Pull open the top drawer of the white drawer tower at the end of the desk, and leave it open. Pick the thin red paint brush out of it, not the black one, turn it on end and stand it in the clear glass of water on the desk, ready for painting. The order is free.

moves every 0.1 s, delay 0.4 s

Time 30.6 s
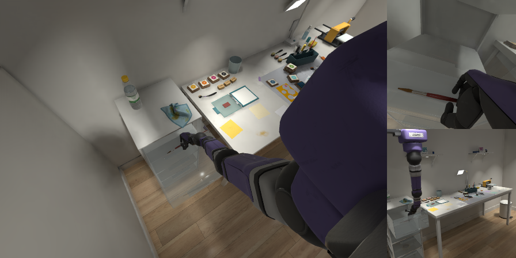C558 R479744376470594482465507594008t517528604i518565604m506536587r491532578l482533570e529639304 E378558

Rt500504500i500498501
Rt500505500i500497501
Ri500496500
Rt500503500i500496500
Rt500502500i500496500
Rt500502500i500496500
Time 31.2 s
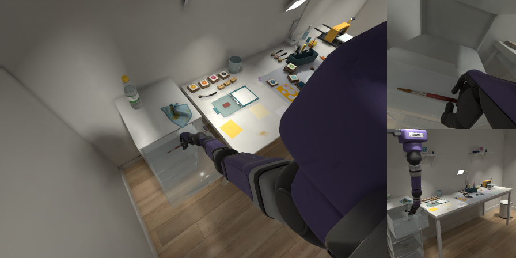C558 R479744376470594483465506594006t517530604i518564604m506536587r491532578l482533570e529639304 E378558

Rt500503500i500496499
R500501499t500504500i500496499
Rt500504500i501496499
Rt500500499i500499500m500500499
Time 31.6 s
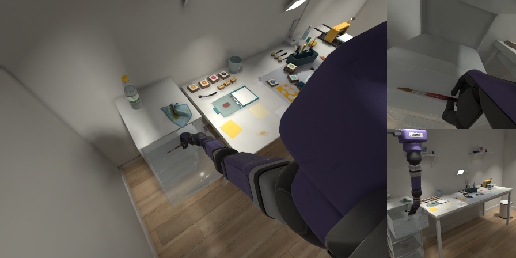C558 R479745375471594482465507594000t517534604i519559604m506536587r491532578l482533570e529639305 E378558

Rt500502498i500498498m500499496r500499497l501499498
Ri500497498m500498496r500499496l501499496
Rt500503499m500498496r500499496l502499496
Rm500498496r500499496l502499496
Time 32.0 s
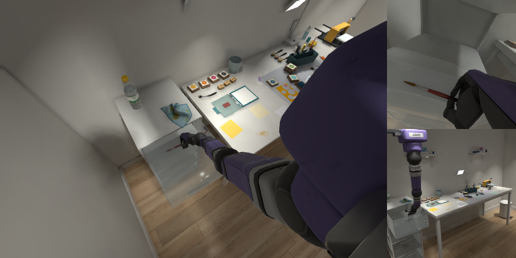C558 R479745375471594482465507594000t517537604i519555603m506536587r491532578l482533570e529639305 E378558

R500500500i500498499m500498496r500499496l501499496
Rm500499496r500499496
R499499499i500497499m500499496r500499496l500500498
Rt500502499m500499496r500499496l501500498
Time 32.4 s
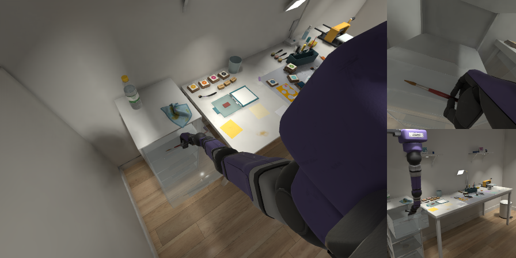C558 R479745375471594482465507593000t518537603i519555603m507535583r492531575l483532566e529639305 E378558

R498499499t500500499i500498499m500500497
R498498500m500500499l501500500
R498498498m500501501l500501502
R498498498t500502499i500497499r500501500
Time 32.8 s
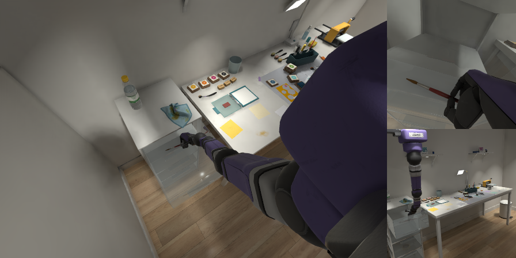C558 R479744375471594482465507594000t518538603i519555603m507533578r492530571l483531562e529639304 E378558

R497497498
R497495499
R498494499
R499493499
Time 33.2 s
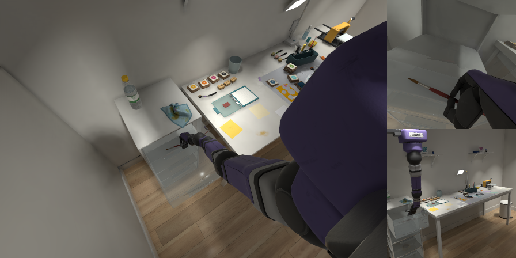C558 R478744374471594482465507594000t518538603i520554603m507533577r492529569l483531562e529640302 E378558

R499492499
R499491500
R500490500
R500493501
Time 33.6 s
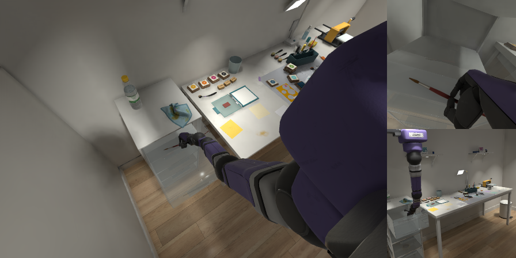C558 R477742374471594482465507594000t518538604i519554603m507534577r492530570l483531562e530642299 E378558

hold
hold
hold
R499498499502499499500
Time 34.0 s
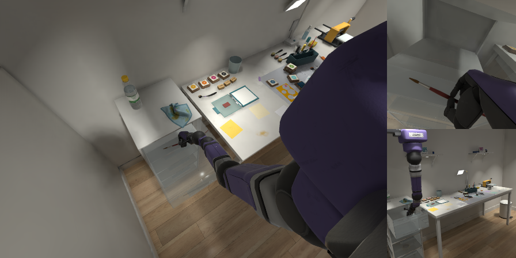C558 R477738374471594482465507594000t518538604i519554603m507534577r492530570l483531562e531644295 E378558

R497494499504497499500
R497490494508494498500
R498486490511492497500
R503484479513490496500
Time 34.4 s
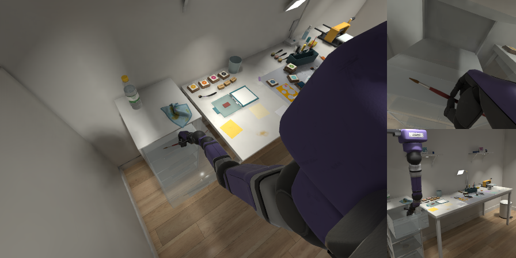C558 R477737374471594482465507593000t518538604i519554603m507534577r492530570l483531562e531644294 E378558

R508479474514489496500
R512473470514489495500
R514468470514489494500
R516462472514489493500
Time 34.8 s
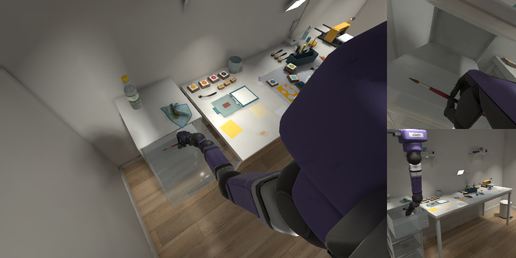C558 R476733371476597492456496590000t518538604i519554603m507534577r492530571l483531562e533647286 E378558

R518457476513489493500t500503498i501497498r500500498
R520453486513491492500t500504498i501496497m500499499r500499497l501500500
R521451495513492491500m500499497r500499496l501500499
R523452504513494491500r500499496l501500498
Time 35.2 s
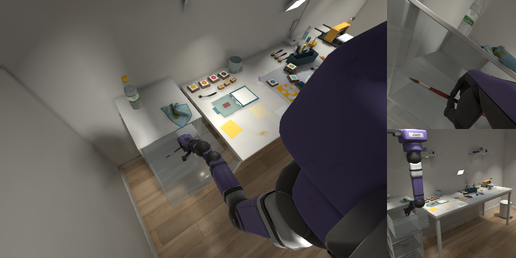C558 R482720359484598510441483579000t518538604i519554603m507534577r492530571l483531562e540650265 E378558

R525454511512495491500m500500497l501500498
R526456516511496490500r500500497
R527458520511498490500
R528460522511499491500i501496498r499500497
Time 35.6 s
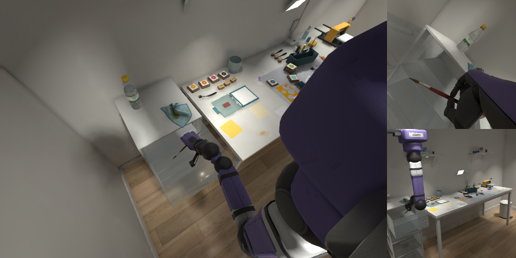C558 R491699354494596528429476566000t518538604i520554603m507533576r492529569l483531561e545649248 E378558

R530462523511499491500t500503498i500497499m500500501r499500499l500500502
R531464525511500490500m500500503r499500501l500500503
R532466525510500489500r500501502l500500504
R534468525510500489500m500500503
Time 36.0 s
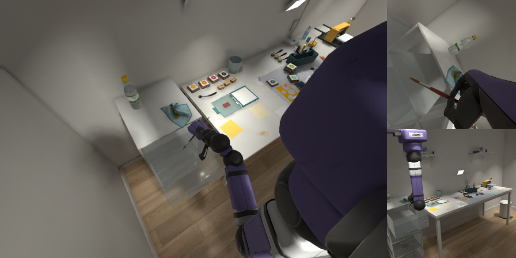C558 R503680362506590544423476559000t518538604i520554603m507533574r492529567l483531559e543649247 E378558

R536471527510500488500
R538477528510499487500
R540481530509498487500
R542488530508498487500
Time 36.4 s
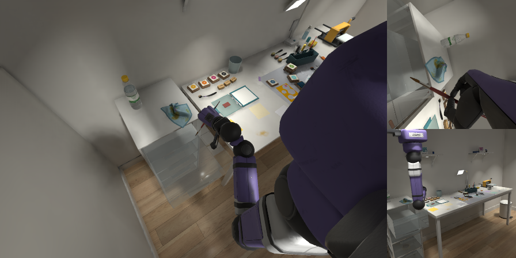C558 R517664373518580558419479555000t518538604i519554603m507533576r492529569l482531561e541650253 E378558

R542493531507497486500
R540497529506497487500
R537498526505497489500
R527499518503498492500
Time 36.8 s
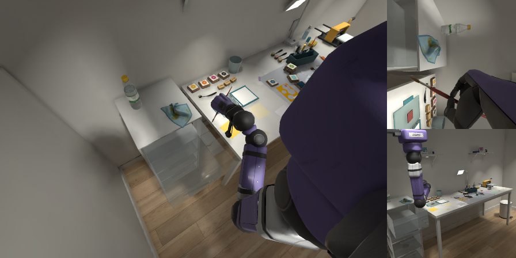C558 R535654386531566569415487550000t518538604i519554603m507533577r492530569l482531562e542650264 E378558

R517499511502499494500
R507500505
hold
R500500500
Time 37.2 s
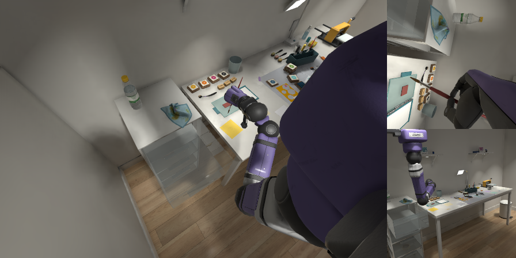C558 R552653398538553575411499546000t518538604i519554603m507533577r492530569l482531562e546649275 E378558

hold
hold
B498500500
B494500500
B490500500
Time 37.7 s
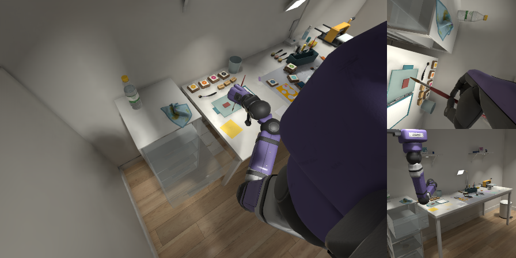C558 R555652400540551576411502545000t518538604i519554603m507533577r492530569l482531562e548649278 E378558

B486500500
B482500499
B478500499
B474500500
B470500500
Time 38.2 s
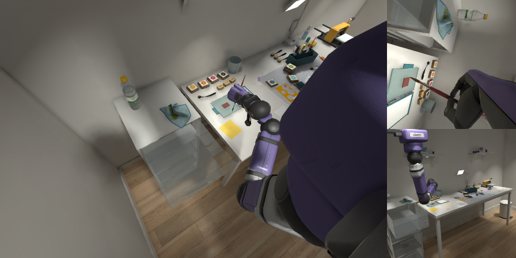C558 R555652400540551576411502545000t518538604i519554603m507533577r492530569l482531562e548649278 E378558

B467500499
B463500499
B460499499
B456499499
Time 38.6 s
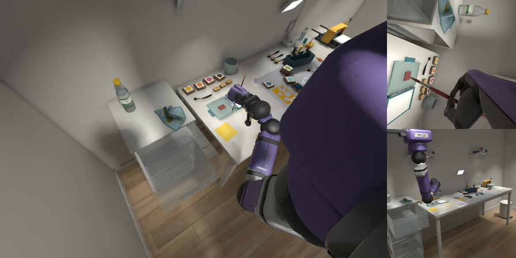C558 R555652400540551576411502545000t518538604i519554603m507533577r492530569l482531562e548649278 E378558

B453500499
B450500499
B447499499
B444499499
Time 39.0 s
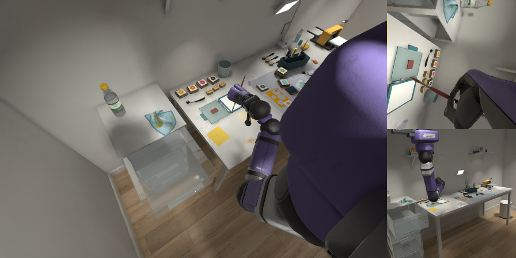C558 R555652400540551576411502546000t518538604i519554603m507533577r492530569l482531562e548649278 E378558

B441500499
B439500499
B437499499
B434499499
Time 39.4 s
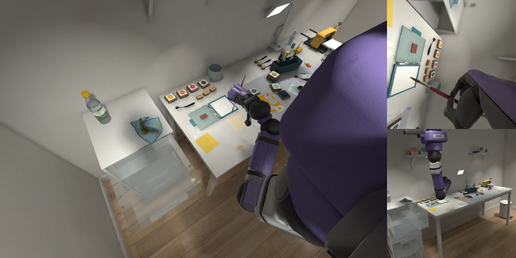C558 R555652400540551576411502545000t518538604i519554603m507533577r492530569l482531562e548649278 E378558

B432499498
B431499498
B429499499
B428498499
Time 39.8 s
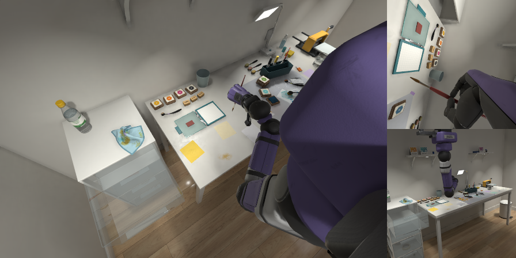C558 R555652400540551576411502545000t518538604i519554603m507533577r492530569l482531562e548649278 E378558

B426498498
B426499498
B425499499
B424498499
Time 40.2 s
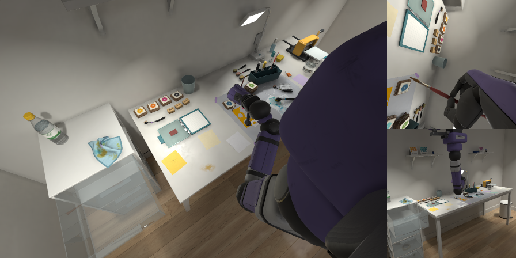C558 R555652400540551576411502545000t518538604i519554603m507533577r492530569l482531562e548649278 E378558

B424498498
B424498498
B424498499
B424498499
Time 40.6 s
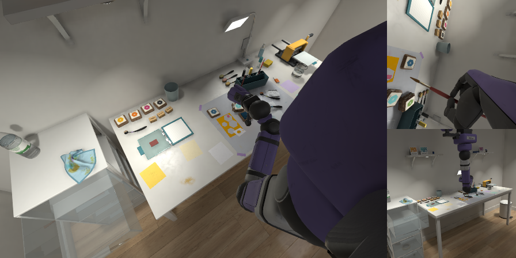C558 R555652400540551576411502545000t518538604i519554603m507533577r492530569l482531562e548649278 E378558

B425498498
B426498498
B427498499
B428497499
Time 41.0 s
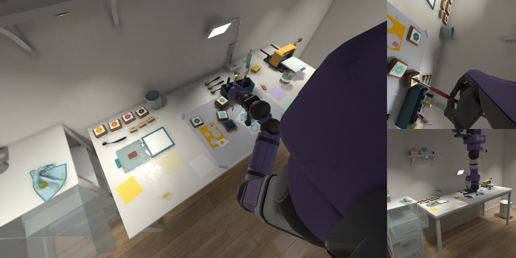C558 R555652400540551576411502545000t518538604i519554603m507533577r492530569l482531562e548649278 E378558

B429497498
B431498498
B433498499
B435498499
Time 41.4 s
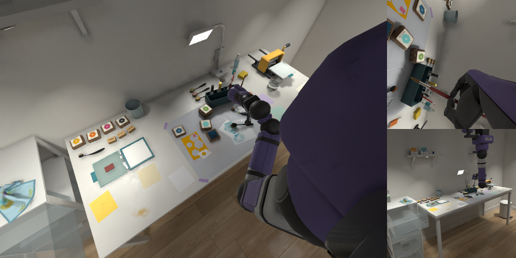C558 R555652400540551576411502545000t518538604i519554603m507533577r492530569l482531562e548649278 E378558

B437498499
B439497499
B442497499
B445498499
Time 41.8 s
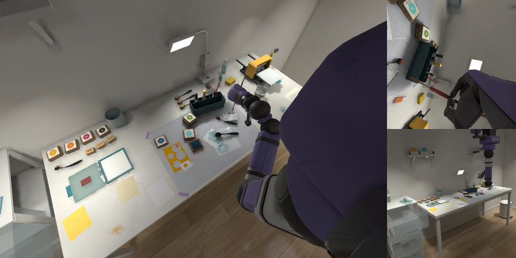C558 R555652400540551576411502545000t518538604i519554603m507533577r492530569l482531562e548649278 E378558

B448498499
B451498499
B454498499
B457498499
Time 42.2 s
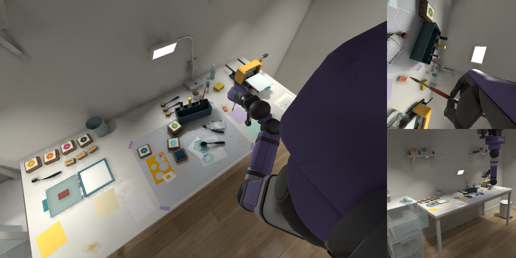C558 R555652400540551576411502545000t518538604i519554603m507533577r492530569l482531562e548649278 E378558

B460498499
B464499499
B468499499
B472498499
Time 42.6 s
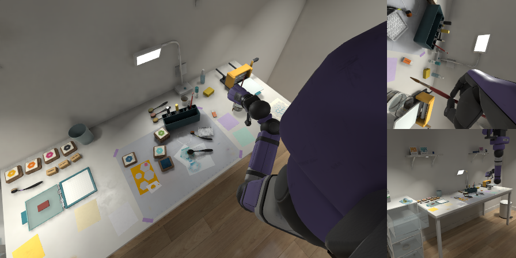C558 R555652400540551576411502545000t518538604i519554603m507533577r492530569l482531562e548649278 E378558

B475499500
B479499500
B483499500
B487500500
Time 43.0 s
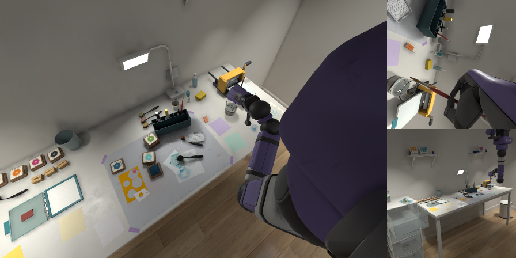C558 R555652400540551576411502545000t518538604i519554603m507533577r492530569l482531562e548649278 E378558

B491500500
B495499500
hold
hold
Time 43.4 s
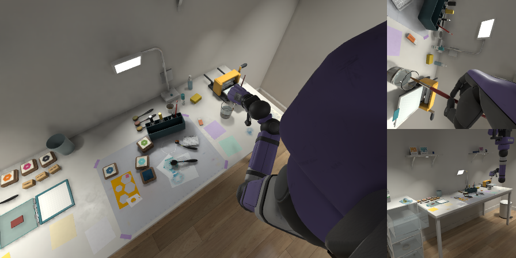C558 R555652400540551576411502545000t518538604i519554603m507533577r492530569l482531562e548649278 E378558

hold
hold
R499503506
R498506513
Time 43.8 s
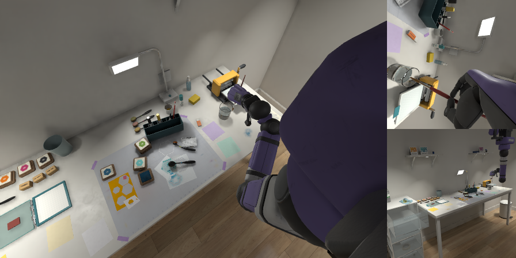C558 R555652400540551576411502545000t518538604i519554603m507533577r492530569l482531562e548649278 E378558

R496511525
R496517534499500499500
R494519539
R494518537
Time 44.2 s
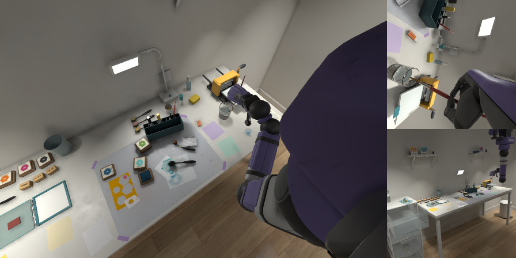C558 R555653401540551576411502546000t518538604i519554603m507533577r492530569l482531562e548649278 E378558

R496514528500500499500l501500501
R498508517t500504497
R499504507i501496498m500500499r500500498l501500500
R499501502t500503498i501498499
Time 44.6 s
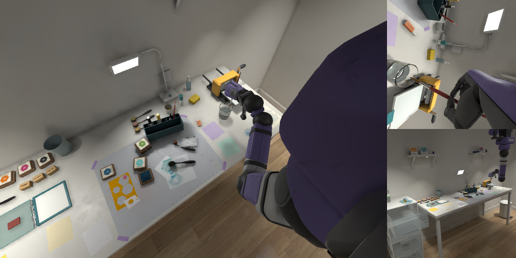C558 R553659414540552576411503545000t518538604i519554603m507533577r492530569l482531562e548646287 E378558

Rr500500499
Rm500501501l501500501
R500501500r499500500
R500504500500500501500
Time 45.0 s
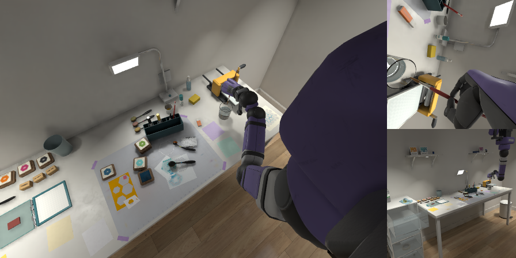C558 R551663423541551576411504545000t518538604i519554604m507533577r492530569l483531562e549644294 E378558

R500508501501500502500
R501515502502500503500
R501522502502501503500
R501527502502501502500
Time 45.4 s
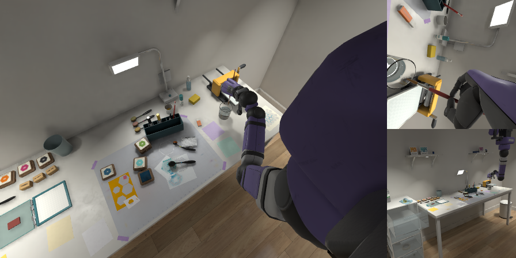C558 R551664423541551576411504545000t518538604i520554604m507534577r492530569l483531562e549644294 E378558

R501529502
R502528502
R501524502
R500519502
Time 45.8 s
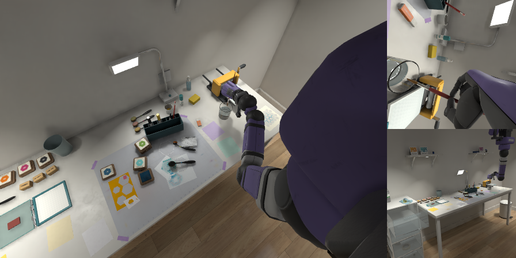C558 R552670424539551576411499546000t518538604i520554604m507534578r492530570l482531562e549644293 E378558

R500515501
R501512501
R500510501
R500506501
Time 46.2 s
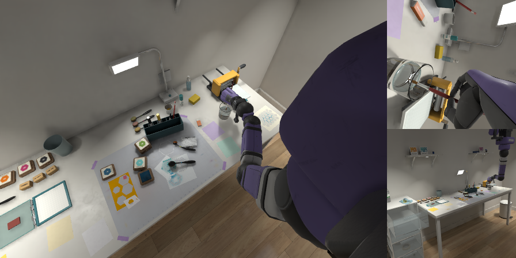C558 R552682425539551577411498546000t518538604i520554604m507534578r492530570l482531562e549644294 E378558

R500504500
R500502500
hold
hold
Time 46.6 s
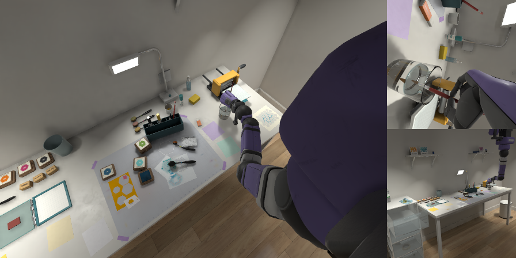C558 R552687426539551577411498546000t518538604i520554604m507534578r492530570l482531562e549644295 E378558

hold
Rt500501499i500499499l500500501
Rt500501500i500499500l500500501
Rt500498500i500501500l501500500
Rt500497501i500503501l501500500
Rt500495501i500505501
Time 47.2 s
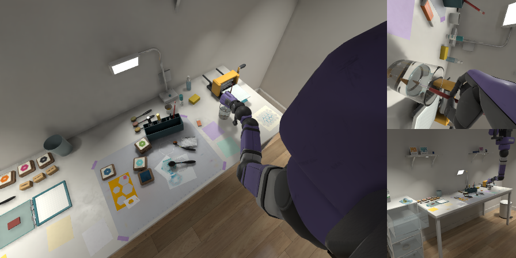C558 R552688426539551577411498546000t518538604i520554604m507534578r492530570l482531562e549643296 E378558

Rt499489500i498513502m500501504r500501503l500501502
Rt498483503i497519501m499502507l500501506
Rt498487502i497517500m499502507
Rt499492501m499501505r500501503l500501506
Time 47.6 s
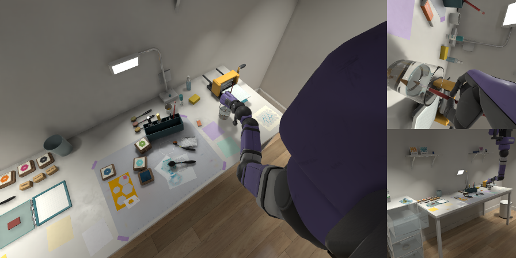C558 R552688426539551577411498546000t518537604i520555604m507534578r492530570l482530562e549643296 E378558

Rm500501503r500501503l501501502
Rl501501502
Rr500500502l501501502
R500499500
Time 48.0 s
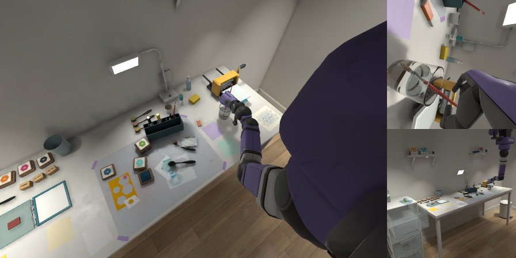C558 R552688426539551577411498546018t516522607i518573606m506535584r492531573l482531566e549643296 E378558

hold
R500499500r500500501
R500499500
R499498498
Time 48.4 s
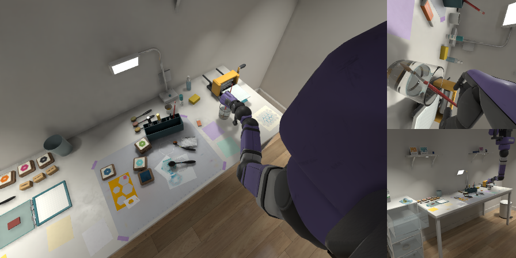C558 R552688426539551577411498546022t516519606i517577605m506536586r492532576l482532569e549643296 E378558

R498498495
R495497489
R492495483
R488491477
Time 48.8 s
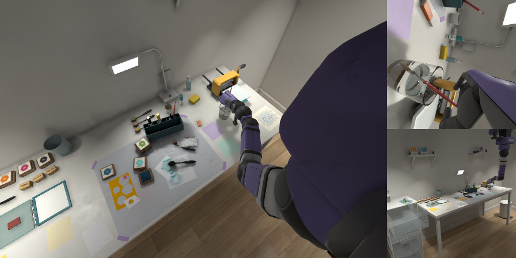C558 R552688426539551577411498546022t516519606i517577605m506536586r492532578l482532570e549643296 E378558

R486487473
R485482471
R486478471
R488479476
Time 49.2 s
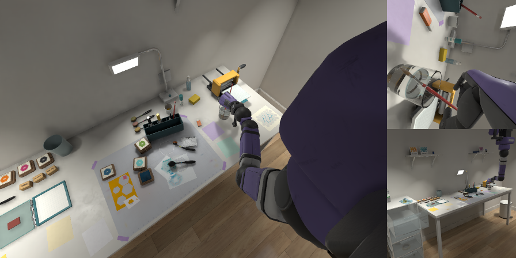C558 R550686421539551577411498546022t516519606i517577605m506536586r492532578l482532570e548645290 E378558

R492485485
R496492493
R498497497
hold
